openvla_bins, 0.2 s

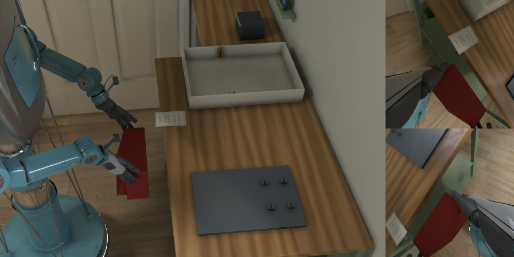R -230 84 1570, 21 -38 90, 31 90 31, 29, tips 56 104 75, 27 143 97, 5 153 102. L -242 16 1630, 41 87 -29, -20 -22 -95, 29, tips 55 -104 74, 27 -143 97, 4 -153 102. Base. Camera 2049, 1 -68 -73

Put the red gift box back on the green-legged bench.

128 125 124 128 128 128 37 128 128 128 128 128 128 128 128 128 128 125 124 128 128 128 38 128 128 128 128 128 128 128 128 128 128 128 128
